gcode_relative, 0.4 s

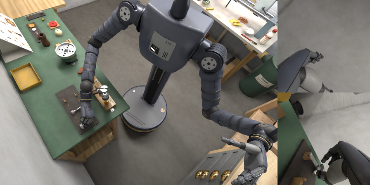R 574 -164 45, 65 -6 -76, 30 94 17, 10, tips 15 29 125, 15 65 125, 6 43 74, -10 40 66, -22 39 59. L 443 418 512, 53 -84 4, -82 -53 -23, 96, tips 15 12 123, 21 -106 124, 4 -106 125, -13 -107 122, -28 -104 102. Base. Camera 657 160 962, -44 -18 -88, -56 82 12

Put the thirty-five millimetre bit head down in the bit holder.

T1 G91 G1 X2.7 Y1.4 Z-12.4 A-0.1 B-0.1 C0.1 S10.6
